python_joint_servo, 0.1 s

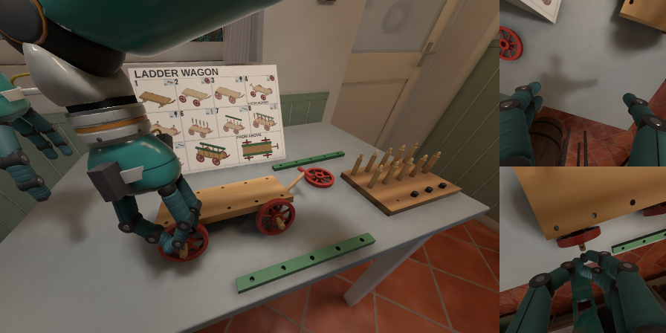R joints 97 9 -91 80 -83 79 -2, 333 99 832, -16 -12 -98, 1 -99 12, 0, tips 0 -7 145, 12 12 147, -12 1 143. L joints 71 77 -70 104 -92 77 -104, 444 326 882, 1 0 -100, -85 -53 0, 122, tips 0 70 145, 12 -69 147, -12 -69 147. Torso joints 479. Base. Head -3 36. Camera 196 -5 1050, 81 -4 -58, -5 -100 0
right.servo_j([1.685, 0.162, -1.591, 1.396, -1.445, 1.378, -0.034])
right.gripper.move(0.000)
right.move_thumb(0.000, -0.007, 0.145)
right.move_index(0.012, 0.012, 0.147)
right.move_middle(-0.012, 0.001, 0.143)
left.servo_j([1.239, 1.338, -1.227, 1.820, -1.610, 1.336, -1.822])
left.gripper.move(0.122)
left.move_thumb(0.000, 0.070, 0.145)
left.move_index(0.012, -0.069, 0.147)
left.move_middle(-0.012, -0.069, 0.147)
torso.move(0.479)
base.move(0.000, 0.000, 0.000)
head.move(-0.051, 0.620)

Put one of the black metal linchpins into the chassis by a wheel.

right.servo_j([1.689, 0.146, -1.600, 1.375, -1.453, 1.384, -0.043])
right.move_thumb(0.000, 0.005, 0.139)
right.move_index(0.012, -0.007, 0.138)
right.move_middle(-0.012, -0.002, 0.142)
left.gripper.move(0.121)
left.move_thumb(0.000, 0.069, 0.145)
head.move(-0.053, 0.619)
